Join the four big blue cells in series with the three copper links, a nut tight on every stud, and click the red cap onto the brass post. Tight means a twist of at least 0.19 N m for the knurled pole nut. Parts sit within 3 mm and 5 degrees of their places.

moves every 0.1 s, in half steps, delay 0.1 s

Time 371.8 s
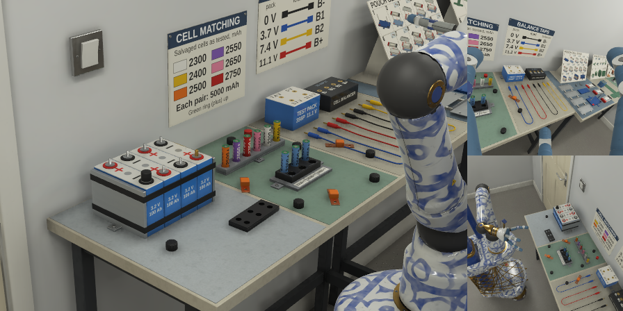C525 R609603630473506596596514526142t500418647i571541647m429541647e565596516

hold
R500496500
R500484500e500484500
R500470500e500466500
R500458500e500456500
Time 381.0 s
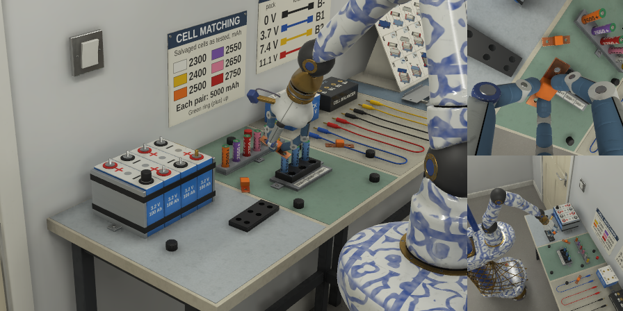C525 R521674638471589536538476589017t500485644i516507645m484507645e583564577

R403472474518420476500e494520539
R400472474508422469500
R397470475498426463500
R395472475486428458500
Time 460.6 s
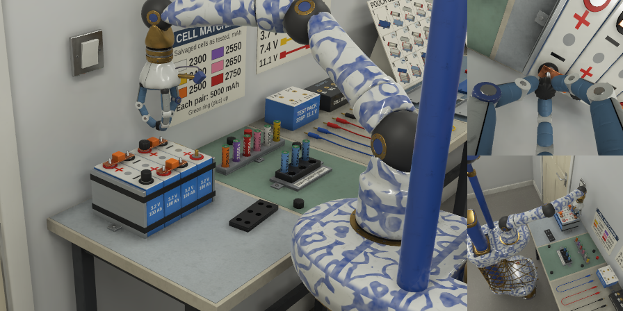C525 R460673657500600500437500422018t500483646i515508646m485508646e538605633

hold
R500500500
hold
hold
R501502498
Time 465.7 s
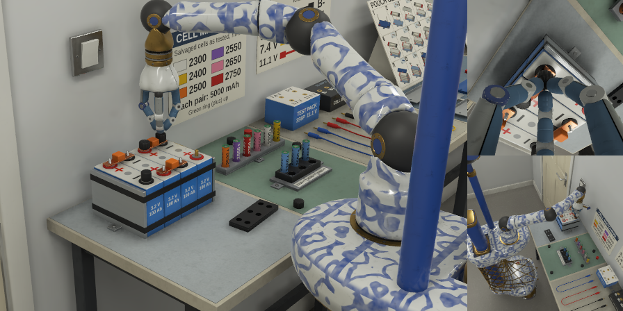C525 R460674656500600500589500454006t500489647i509506646m490506647e539611637

R501520498500504500500
R500518500500536500500e502508504
R500512500500576500500
R499512502500598500500
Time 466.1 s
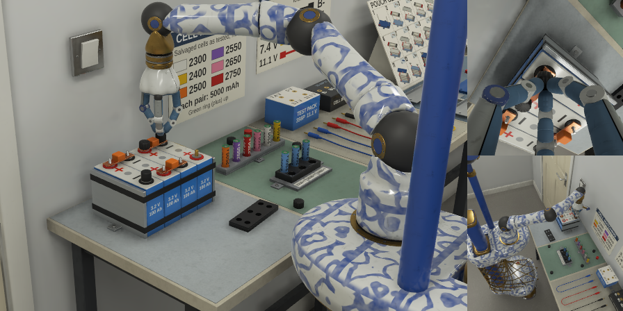C525 R460675656500600500579500439005t500489646i509506646m491506646e539611637

R500512500500604500500m499499500
R502512501500604500500e498494496
R502512501498604499500e498498496
R502512501498604499500i500500501m499499501e496494495
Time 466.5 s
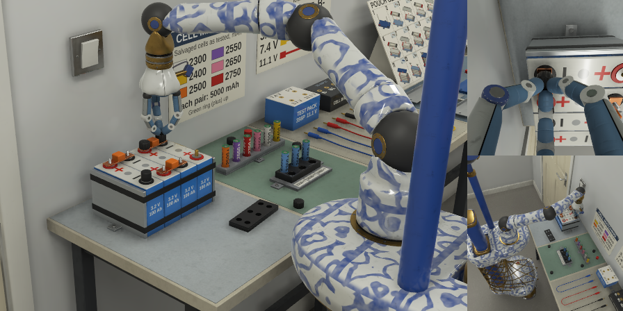C525 R460675656500600501525501403005t500489646i509506646m491506646e539609636

R502512501498604499500m499499501e497490493
R502512501498604499500e495490492
R502512501498604499500i501500501e496490491
R502512501500604500500e496490491
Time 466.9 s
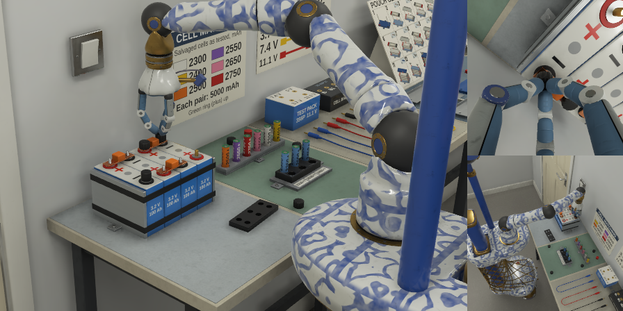C525 R460675656500600501442500418005t500490646i508505646m491505646e538605633

R502512501500604500500e495490492
R502512501498604499500e494490491
R502512501498604499500i502500501e492490490
R502512501498604499500t500499501e493490488
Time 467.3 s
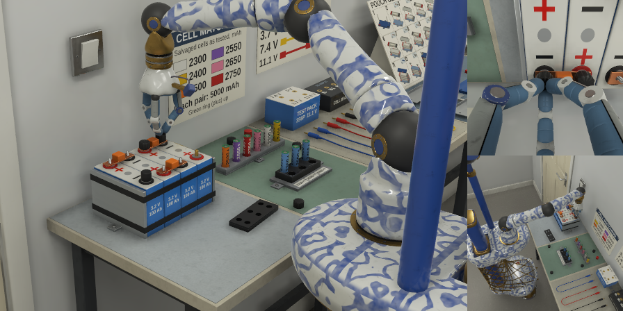C525 R460675656500600501402500481004t500490646i508505646m491506646e537602631

R502512501500606500500e495490490
R501512498500604500500t500498501
R501512498498604499500i502500501m498498501
R501512498498606499500i503500501
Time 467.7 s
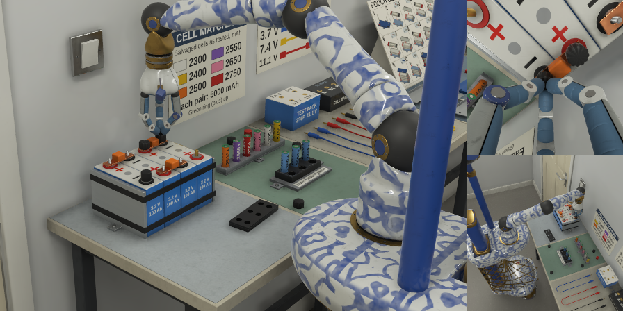C525 R460675656500600501417499555004t500490646i508505646m491506646e535599628

R501512498500604500500
R501512498500604500500m498497501e495492490
R501512498499604502500t500497502i503500502e495494492
R500512500497604501500e493494488
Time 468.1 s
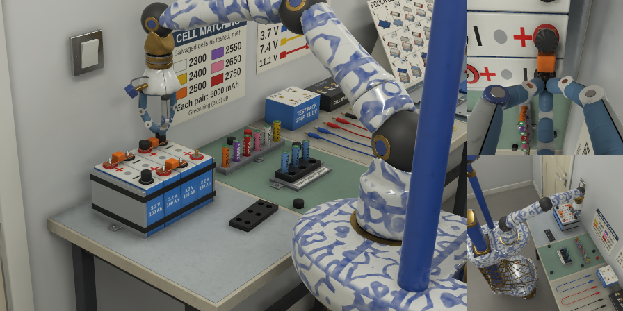C525 R460675656500600501479499598004t500490646i509505646m492506646e534597625

R498512499498602499500m497497501e490496486
R498512499500570500500i503501501
R498512499500528500500t500496501
Rm497499501
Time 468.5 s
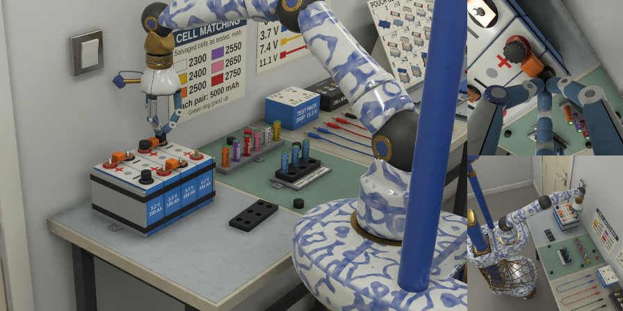C525 R460675656500600501537500593004t500490646i509505647m491504646e533595623

hold
R498510499t500496502i503502502m496500501
R498502499
R499492497500498500500
R498490499500466500500
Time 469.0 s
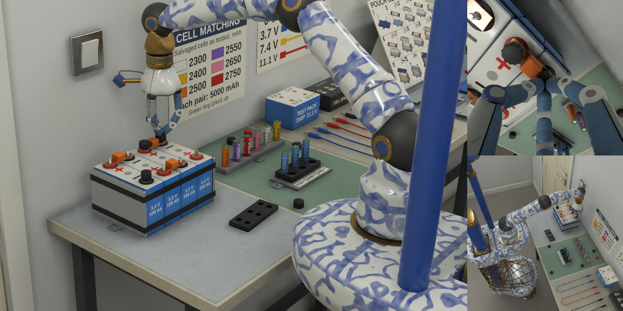C525 R460675656500600500538500593005t500489646i509505646m490504646e532595623

R500492500500426500500t500501500i500501500m501501500
R500498500500404500500t500503499i498499499m502501500
R500500500500398500500e510512518
R500500500500398500500m502501500
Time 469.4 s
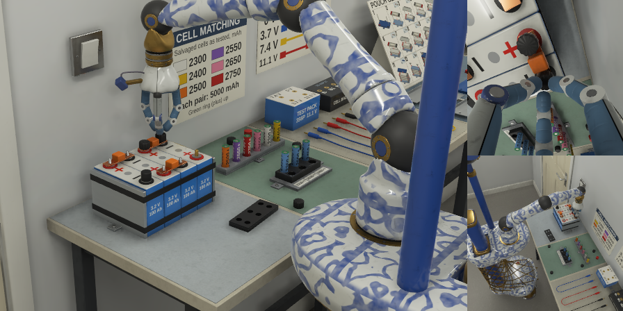C525 R460674656500600500483500599008t500488647i511506647m489505647e534597625

R502500501500398500500
R500500500501396498500
R500500500501398498500e506518516
R500500500500398500500
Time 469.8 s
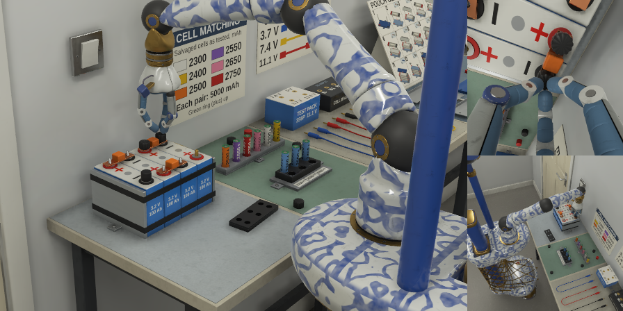C525 R460674656500600501419500559006t500489647i510506647m491506647e536599628

R500500500500398500500
R501500498501398498500
R500500500501396498500
R500500500498398499500e505518515
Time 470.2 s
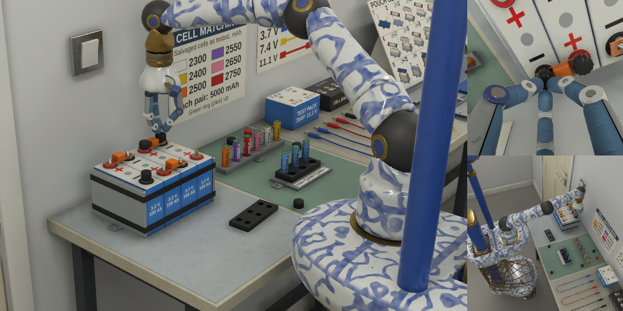C525 R460674656500600501400500496006t500489647i510505647m491506647e537601630

R500500500498398499500
R500500500500398500500
R501502498500396500500e504516512
R500500500500398500500
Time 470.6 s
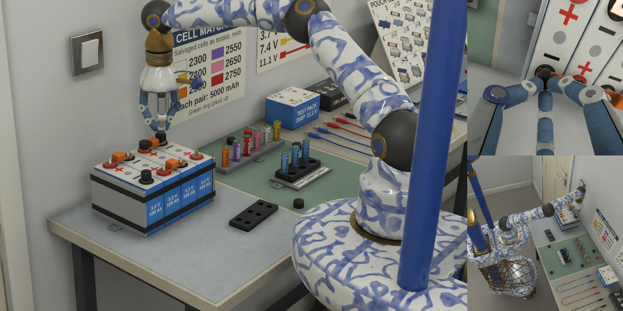C525 R460674656500600500431500427006t500489647i510505647m491506647e538604633

R499500502500398500500
R498500499503398499500e504516509
R501500498502398501500
R503500499500396500500
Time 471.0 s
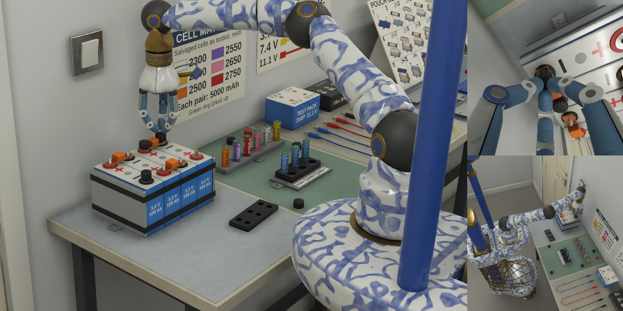C525 R460674656500600501511501401006t500489647i510505647m491506647e539609636

R502500501501398498500
R498500499501398498500e500516507
R498500499500400500500
R502508501500432500500
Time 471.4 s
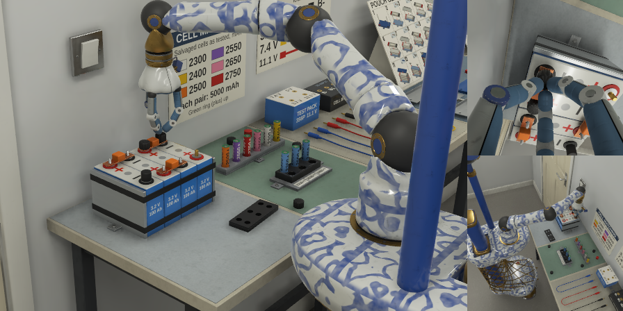C525 R460674656500600501577500436006t500489647i510505647m491506647e539611637

R500518500
R500516500500530500500
R499512502500576500500e498500499
R499512502500598500500
